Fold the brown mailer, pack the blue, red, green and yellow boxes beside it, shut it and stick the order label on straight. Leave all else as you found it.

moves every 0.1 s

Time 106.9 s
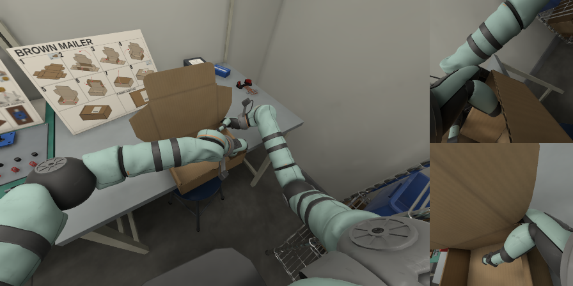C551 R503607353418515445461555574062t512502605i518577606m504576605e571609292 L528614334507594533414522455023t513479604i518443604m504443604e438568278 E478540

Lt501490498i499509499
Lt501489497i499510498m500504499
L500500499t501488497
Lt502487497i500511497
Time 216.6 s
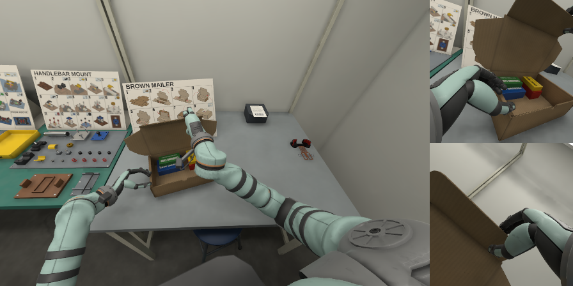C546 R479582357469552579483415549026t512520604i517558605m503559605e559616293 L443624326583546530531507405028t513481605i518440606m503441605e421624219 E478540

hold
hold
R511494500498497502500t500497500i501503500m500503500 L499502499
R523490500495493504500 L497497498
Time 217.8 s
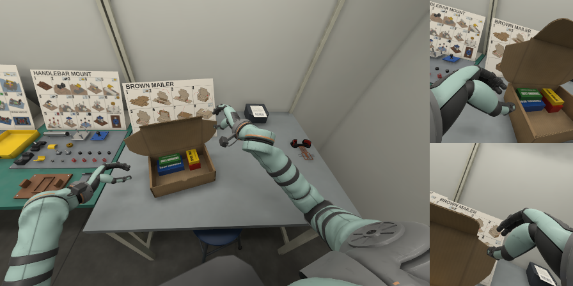C546 R504584363443566549499440580035t512516604i517563605m503563605e581612291 L427615325575551541547502412030t513482605i518439606m503439606e414621218 E478540

R521510513485500509500 L480489504498491501500
R520512514485501509500 L483489508498491502500t500501500i500499500
R519513516485501510500 L487489512498491502500t500501500e503499516
R518515517485501510500 L490489516499491502500t500502500i500499500m500499500e506499519
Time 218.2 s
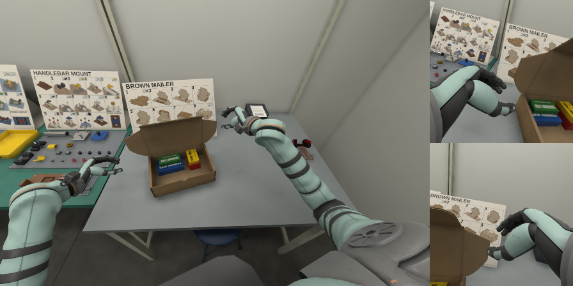C546 R512590369433566533507461592035t512516604i517563605m503563605e587609290 L420610330568554550559500419032t513483605i518438606m504438606e413620222 E478540

R516516518484501509500 L493489519499491502500e506497522
R512517517484500509500 L496489520498492502500i500499500e507495524
R504519516485500509500 L498490519498493501500e507495523
R496521516486501509500 L498491517499493501500
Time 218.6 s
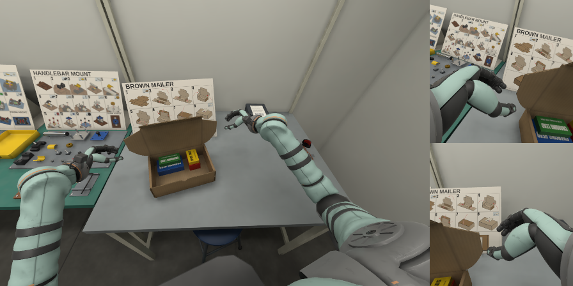C546 R516597376425563519511483598035t512516604i517563605m503563605e589607292 L417607338562556555567500425034t513484605i518437606m504438606e415618232 E478540

R491521514487501508500 L498493512500494501500
R489517510489500506500 L498495508500496501500
R492509504494500503500
hold
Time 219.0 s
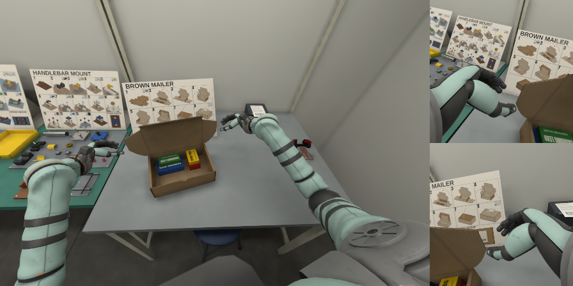C546 R512605380419558510512500599035t512516604i517563605m503563605e584607295 L417605342558557558571500430034t513484605i518437606m504437606e417617236 E478540

R500499499500501500500 L500498498
hold
R499498498t500501500i500498500m500498500 L502499500t500498500i500502500m500501500
R492498494500501500500t501506500i500497500 L509499504500498500500
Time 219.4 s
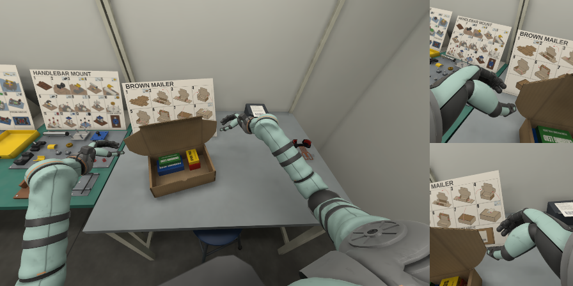C546 R511605380419558510513500599033t512516604i517562605m503562605e584607295 L417605343557557559571500430033t513483605i518438606m504438606e417617236 E478540

R484499490500503500500t500503500i500498500 L517499507500497500500t500497500i500504500m500504500e507499507
R478499489500504500500t500503500i500498500 L521498510500496500500t500496499i500503499m500502499e503497508
R475498490500504500500t501508498i500494499m500496499 L521498511500496500500t500491498i500507498m500504498e503496510
R481498493500505500500t500503500i500496500m500495500 L515498507500495500500t500496500i500503500m500504500e503498507
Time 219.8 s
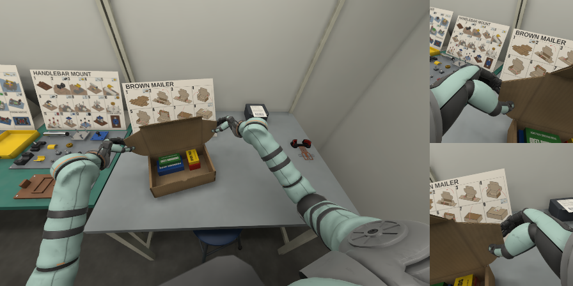C546 R503605377420558514518501598026t513521604i517559605m503560605e577611294 L425605347554558561575500434024t513479604i518443605m504441605e420616239 E478540

R490498495501505500500t500503500i500496500 L508499502500495500500t500498500i500502500m500501500e503500503
R496498496501505500500i500497501m500496501 L504498499500495500500t500502501i500499501m500500501e502500501
R499499497500505500500t499500500i500499500m501500500 L502498498500494500500t500499500i500501500m500502500e501500500
R500499498500503500500t500507498i500495498m500497499 Lt500494499i500504499
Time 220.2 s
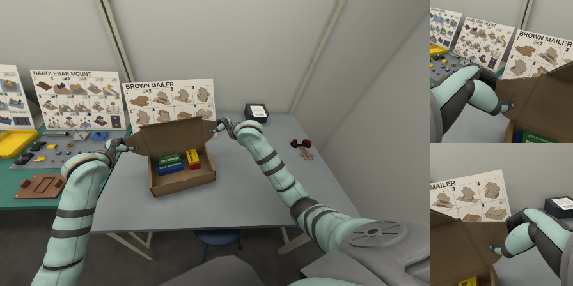C546 R500605376421558521526500597019t513524604i517554605m503556605e572614292 L427605348549558566580500441021t513477604i518444605m504443605e421616240 E478540

Rt500499500i500498500m500499500 Lt500499500i500502500
Rt501506499i500495499m500497499 Lt500498500i500501500
Rt501511497i500491498m500495499 Lt501492498i500505499m500503499
Rt502517494i500489496m500493498 Lt500500501i500501500m499500500
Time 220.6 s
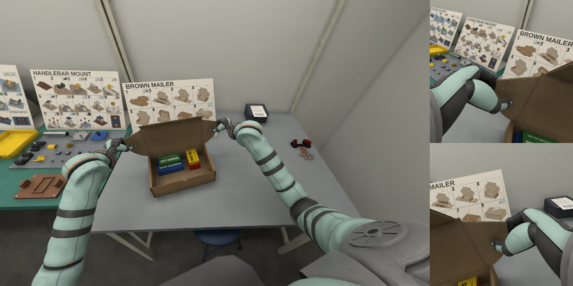C546 R500605376421558522526500596008t513530603i517548604m504553604e572614292 L427605348548558566581500441013t513473604i518448605m504446605e421616240 E478540

Rt499495502i500505502m500500501 L500498498t500494498i500505499m500503499
R500497497t499490503i500509502m500502501 Lt499504501i500498501m500500501
Rt499489503i500509502m500502501
R500498498t500495501i500503500m500501500
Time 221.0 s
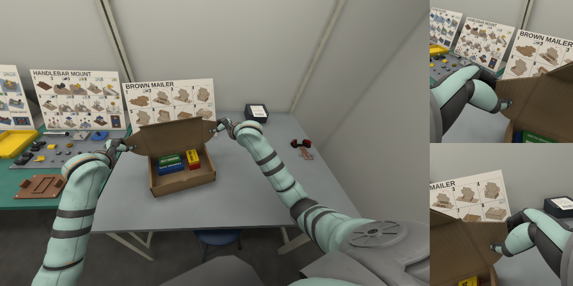C546 R500605375421558522526500596016t512525604i518554605m503554606e572614292 L427605348548558566581500441012t513473604i518448605m503446605e421616240 E478540

Rt500499500
Rt500501500i500499500
hold
R500498498500502500500t500501500m500499500 L500498499500499500500t501499500i500501500m500501500
R500498498500504500500t501507498i500497499m500497499 L501498498500496500500t501492498i500505498m500503499e501500501
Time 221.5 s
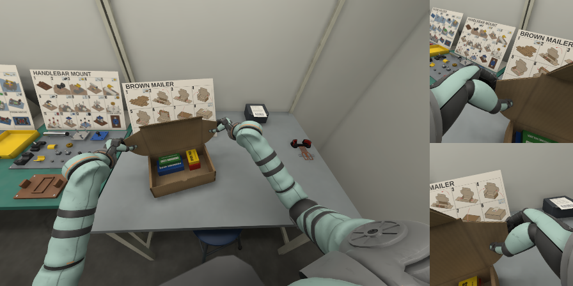C546 R500605375422558523528500596016t512525605i518554605m503554606e571614292 L427605348547558567582500442014t513474604i518448605m503447605e421616240 E478540

R500498498500506500500t501512497i500493498m500495499 L501499498501494500500t500495500i500505500m500505500e501500500
R500498497500506500500t502517494i500490496m500493497 L501499498501494500500m500505500
R499498496500506500500t501512496i500493498m500495498 L501498497500494500500t500499501i500502501m500505500e501500501
R500499496500508500500m500495498 L502499497500492500500t500497501i500505500m500501500e497499502
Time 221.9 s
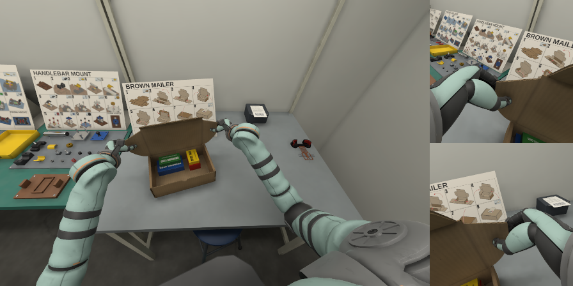C546 R500605374424558530537500593002t513534602i518546603m503552605e567616290 L428605348540557571587500451005t513469604i518453606m503451606e422617240 E478540

R500499494500511500500t502509497i499496499m501493498 L504499496500489500500t500499500i500506500e502500503
R499499490500515500500t502511496i499494498m501492497 L506499494500485500500t500497499i500503499m500503499e511501504
R498500487500517500500t502511495 L508500493500483500500t501490496i500506497m500507497e516502506
R497500484500518500500t502512495i500492497m500491496e478507488 L510500493500482500500t502482493i499511494m500507497e519501507
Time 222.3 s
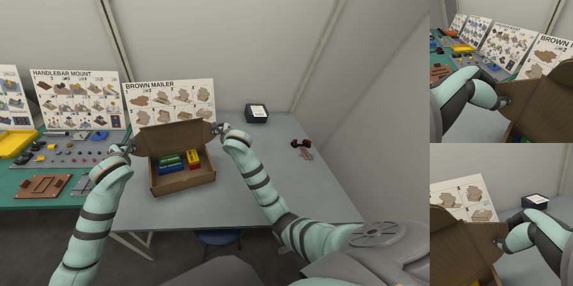C546 R501605371431557544555500584001t513536602i517546604m504552605e558621284 L429605346526557578595500469002t512469605i518457606m503453605e426617241 E478540

R493500482500516500500m500490496e485503493 L515499492500484500500t503479491i499510494m500506497e523501507
R487500479500512500500e487502494 L522499492500489500500t504478491i499510494m501508497e526502505
R485500479500507500500t503510496i499491496e490502496 L523499493500494500500t502491497i499506498m501505498e523502503
R486499484m500493497e496500500 L518499496t500504501i500503500m500501500
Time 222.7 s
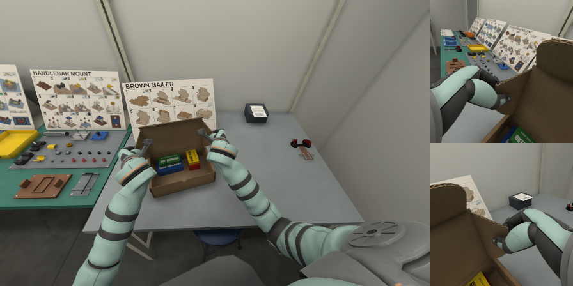C546 R497605363441557557570500572000t514536602i517547604m504547604e553622281 L437605343511557581599500486000t513465604i518454606m504454605e435618242 E478540

R489498490500499500500t500505498i500495498m500498499e500499503 L513498498500501500500t499505501i499502500m499498500
R492498492500497500500t499501499i501500500m500503501e503498504 L511498498500502500500t499505500i500502499m499497500
R493498492t499501499e504498505 L510499499500503500500t499501500i499504499m500499500
R493498493500498500500t499500500i501500500m500504501e503498505 L510499499t499501500i500504499m500499500
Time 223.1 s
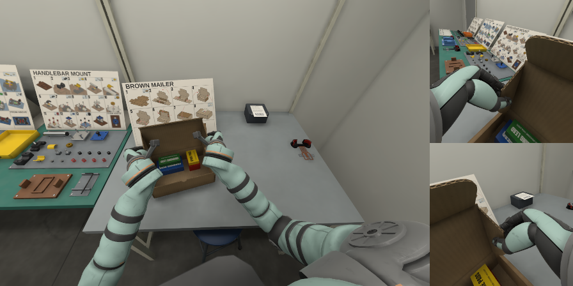C546 R494605360440557556568500573003t514535602i518551605m504549605e554622282 L441605342513557581599500484007t512471604i518450607m503452605e437619242 E478540

R492498494500497500500t499501499i500497499m500502500e502498505 L509499499500503500500t499505500i500499498m500495500
R492498494500496500500t499500499i500497499m500502500e501498503 L509499499500503500500t500510500i500492497m500491500
R492498494500496500500t499495500i500500499m500505500e500499502 L509498500500504500500t500506500i499497496m500496500
R492498494500496500500t499488501i500504499m500507500e500499502 L508498500500504500500t501507500i499494496m500494500
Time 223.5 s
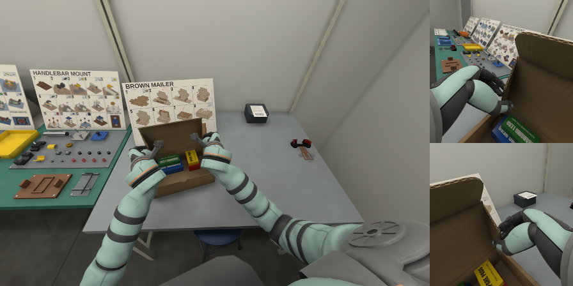C546 R491605358438557553565500576011t513531602i518556605m504554605e554621282 L445605343516557580598500480022t512478605i518441605m503445605e438619242 E478540

R492499495500496500500t499488502 L507498500500504500500t501504500i500499497
R493499496500496500500t499488501i500505499m500506500 L506499500500504500500t501505500i500497498m500493500
R499498499500495500500t500493501i499503499 L500499499500504500500t500505500i500498499m500494500e490499500
R508498504500495500500t500493501i499505500m500506501 L490498497500505500500i500498500m501495500e477498499
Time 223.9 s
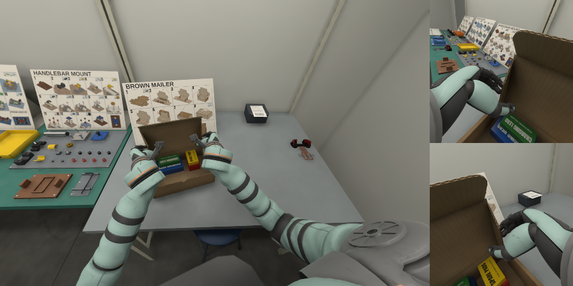C546 R489605357435557550561500579030t512519604i518564605m504560605e556621283 L446605343520557580597501476034t513483604i517435603m503439605e436619243 E478540

R515499507500495500500t500494501i500504500m500505501 L483498496500505500500t500505500i500497501m501494500e467496497
R517498508499494499500t500494500i500505500m500506500 L480498496499506500500e463493497
R518498509498492497500t500495500i500504500 L479498496497507501500t500505500i501496501m500495500e464491497
R520498509497490493500t501496500i500501501m500504500 L478498494493510503500i501498501e467490497
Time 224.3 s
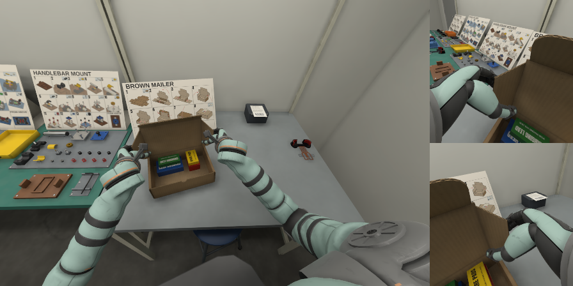C546 R497605362432561541552500585044t512512604i517570605m504567605e566619286 L437605341527560575594501465045t513489605i518430604m504432605e421616241 E478540

R521498508496489490500t501496500i500501501m500504500 L478498494490512505500t500504500i500498501m500497500e470489498
R520497507495488489500t500497500 L480497494489513506500
R519497507495487488500t500496500i500502500m500503500 L481498494489513506500t500503500i500499501m500497500
R518497508496486488500 L480498495489513506500
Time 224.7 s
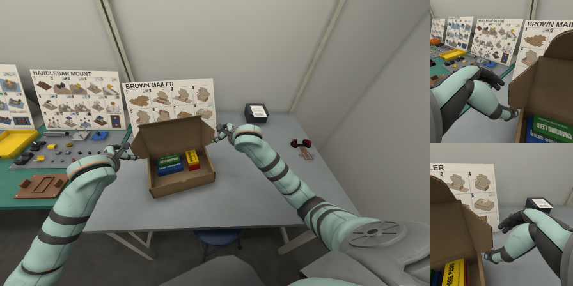C546 R506605365438575524534498594051t513508605i517571606m504571605e577612293 L428605338534574557585501447051t512492605i518428605m504429605e409611240 E478540

R515498508496485490500t500497500i500502500m500502500 L482498497491514505500t500503500i500498500m500497500
R510498509496484493500m500502500 L486498500493516504500t500502500
R504498510498483497500i500502500m500502500 L490498505496517502500
R500497511499483500500t500499500 L494498509499518499500i500499500
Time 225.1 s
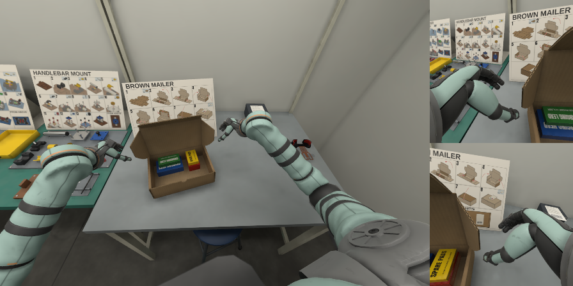C546 R510606369441580505510500600055t513506605i517573606m504573605e585604299 L423606339543581541569500428055t512494605i518427605m504427605e399604240 E478540

R496497511500483502500t500499500m500501500 L496498510501518498500t500501500m500499500
R494498510500482503500 L497498511502518497500
R493499510500482503500t500499500i500501500m500501500 L498498512502517497500t500501500i500499500
R493499510500483503500t500499500 L498498512502517497500
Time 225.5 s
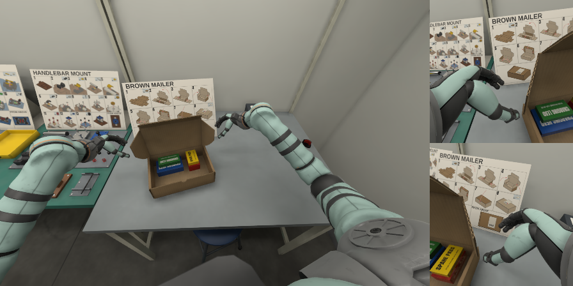C546 R507605373439578488482501598057t513505605i517574606m504574605e585599303 L423605344555578529547499412057t512495605i518426605m504426605e395598242 E478540

R495498507500487503500 L499498509502513498500
hold
R500498499 L500498499501501499500
hold
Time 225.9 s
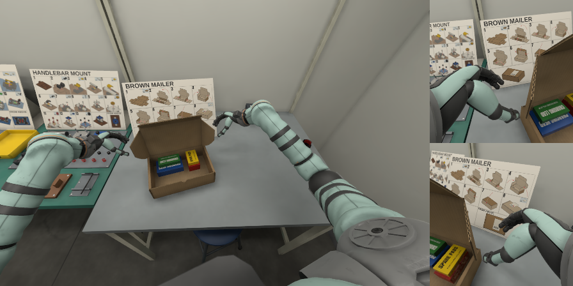C546 R506605374438577483474500597058t513504605i517574606m504574605e584597305 L423605346559577525539500408057t512495605i518426605m504426605e394596243 E478540

hold
R496499500500495505500 L503499502503505496500
R492498501499490511500 L505498506505510491500
R491497501498489513500 L504497507506511489500
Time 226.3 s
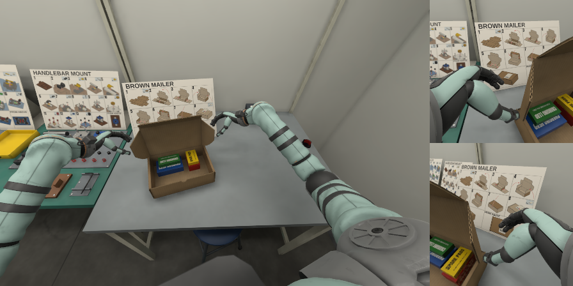C546 R504605375432570476465498594058t513504605i517574606m504574605e582598306 L424605348568570523530502405057t512495605i518426605m504426605e395597244 E478540

R491497501499489513500 L504497506507511488500i500501500
R490497501499489513500t500505500i500498500m500498500 L505498506507511488500
R490497501499489513500t500501500i500499500m500499500 L505497506507511489500t500499500
R489497497499490514500t500505500i500497500m500498500 L507497504508510490500m500501500
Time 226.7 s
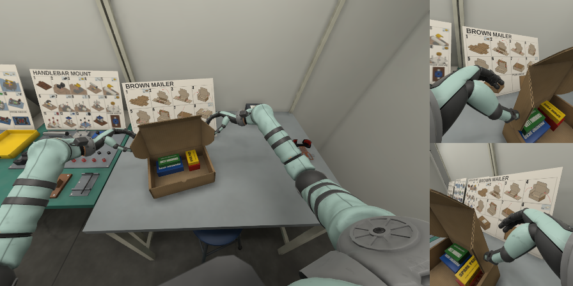C546 R499604375425554462450491586054t513507605i517573606m504573605e576600307 L427604350582555516514508401056t512495605i518426605m504426605e399598248 E478540

R488497493501492513500t500501500m500498500 L511498502509509491500t500498500i500502500m500502500
R488499485504496508500t500504500 L518499495508505495500t500495500i500504500
R488500478506500505500t501510500i500494500m500496500 L522499489508500499500t500498500i500503500m500502500
R491499478507500503500t501517498i500490499m500494499 L519500488508499502500t501498500i500502500m500501500
